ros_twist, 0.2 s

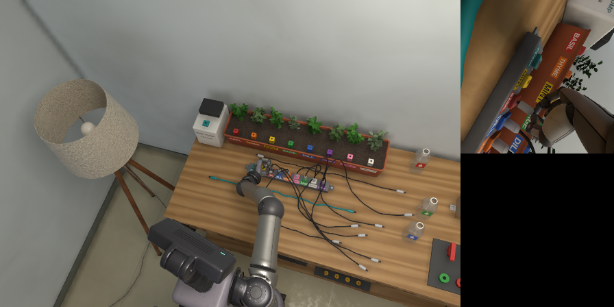R 636 -25 871, 51 -74 -44, 82 57 1, 0, tips 15 31 91, 16 44 92, 6 37 52, -8 36 47. Base. Camera -33 -305 2460, 38 27 -89, 33 -93 -15

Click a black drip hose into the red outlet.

twist: {linear: {x: -0.006, y: 0.000, z: -0.021}, angular: {x: 0.00, y: 0.00, z: 0.00}}
gripper: {position: 0.000}
thumb: {thumb_x: 0.001, thumb_y: 0.011, thumb_z: -0.007}
index: {index_x: 0.002, index_y: -0.008, index_z: -0.006}
middle: {middle_x: 0.000, middle_y: 0.000, middle_z: 0.000}
ring: {ring_x: 0.000, ring_y: 0.000, ring_z: 0.000}
cmd_vel: {linear: {x: 0.000, y: 0.000}, angular: {z: 0.00}}
